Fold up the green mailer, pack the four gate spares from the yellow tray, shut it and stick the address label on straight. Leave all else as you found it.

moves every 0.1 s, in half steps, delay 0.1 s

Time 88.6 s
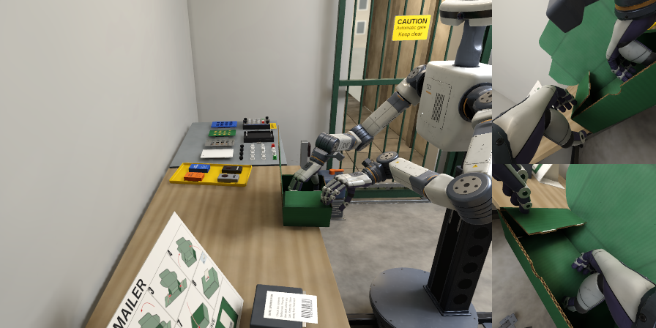C524 R552663530503599486408497461061t514510624i521586626m504587625r487587622l472589609e624634610 L568648494458586471590544501055t515488624i522418626m504418625r488418622l473416609e628605427

L482492491482510445500e465454506
L482490491491520443500i500502500
L482488491497530445500
L483492489499538449500i500499500
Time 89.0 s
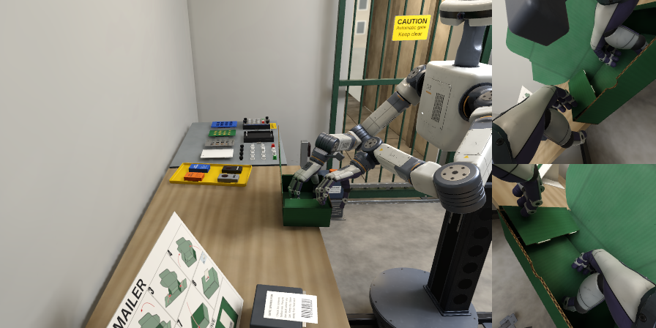C524 R552663530503599486408497461061t514510624i521586626m504587625r487587622l472589609e624634610 L566646492486592463599510487053t515488624i521422625m504418625r488418622l473416609e623595427

L484492488498544453500i500498500
L487494490500536464500
L492500494502518481500i500497500
L497502498501506493500i500497500
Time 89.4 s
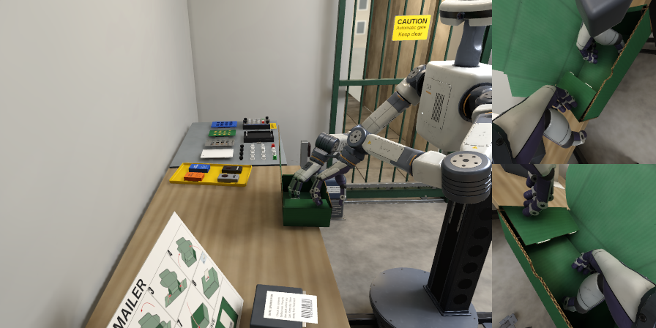C524 R552663530503599486408497461061t514510624i521586626m504587625r487587622l472589609e624634610 L564643490502593464591483463053t515488624i521422625m504418625r488418622l473416609e623589424

Li500496500
Li500496500
Lt500499500i500499500m500501500r500501500l500502500
L490506497501514496500t500495500i500504500m500505500r500505500l500506500
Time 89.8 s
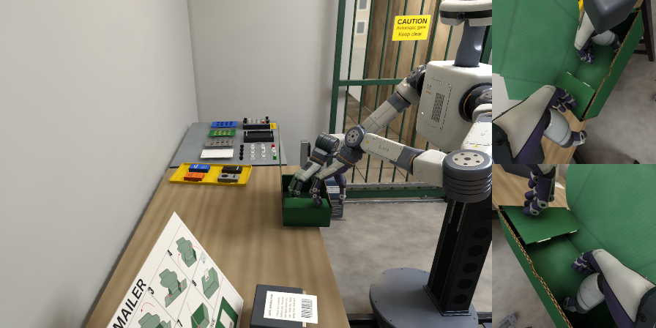C524 R552663530503599486408497461061t514510624i521586626m504587625r487587622l472589609e624634610 L564643490503593464590482461054t515488624i521420625m504418625r488418622l473416609e623589424

L475508493505536491500l500506500
L465508490505552486500t500495500i500504500m500505500r500505500
L461506488505558486500t500499500i500499501m500501500r500503500
L461508488507558488500t500491498i500502500m500503499
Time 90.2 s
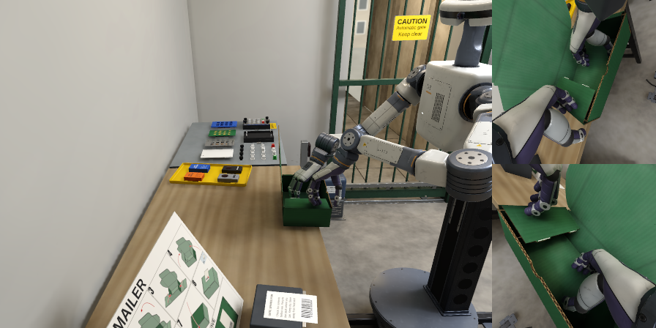C524 R552663530503599486408497461061t514510624i521586626m504587625r487587622l472589609e624634610 L560644489500594466576478439042t515483624i521428625m504424625r488423622l473422609e624587423

L463514489511558489500t501482497i500506499m500505499
L465520490514558488500t501479496i500508499m500506499
L465524490517558491500t500505502i500493502m500500501
L466532491520556490500t499513502i500487502m500497501
